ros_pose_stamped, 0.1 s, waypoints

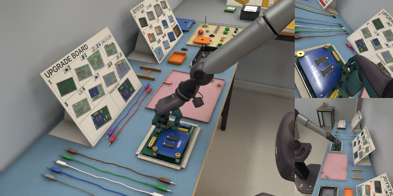R 523 140 31, -1 -1 -100, 91 42 -1, 3, tips 16 33 106, 19 59 108, 6 45 63, -10 42 56, -22 42 51. Base. Camera 276 859 693, 33 -75 -57, -92 -39 -3
pose: {position: {x: 0.5232, y: 0.1400, z: 0.0309}, orientation: {x: -0.537, y: -0.843, z: 0.005, w: 0.003}}
gripper: {position: 0.0034}
thumb: {thumb_x: 0.0165, thumb_y: 0.0335, thumb_z: 0.1058}
index: {index_x: 0.0187, index_y: 0.0586, index_z: 0.1081}
middle: {middle_x: 0.0065, middle_y: 0.0451, middle_z: 0.0627}
ring: {ring_x: -0.0100, ring_y: 0.0424, ring_z: 0.0561}
little: {little_x: -0.0218, little_y: 0.0415, little_z: 0.0509}
base: {forward: 0.0000, left: 0.0000, turn_left: 0.000}

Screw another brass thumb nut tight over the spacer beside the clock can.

pose: {position: {x: 0.5218, y: 0.1413, z: 0.0292}, orientation: {x: -0.691, y: -0.723, z: 0.004, w: 0.004}}
gripper: {position: 0.0000}
thumb: {thumb_x: 0.0182, thumb_y: 0.0378, thumb_z: 0.1032}
index: {index_x: 0.0203, index_y: 0.0505, index_z: 0.1040}
middle: {middle_x: 0.0065, middle_y: 0.0451, middle_z: 0.0626}
ring: {ring_x: -0.0101, ring_y: 0.0427, ring_z: 0.0561}
little: {little_x: -0.0210, little_y: 0.0406, little_z: 0.0515}
base: {forward: 0.0002, left: -0.0002, turn_left: -0.001}
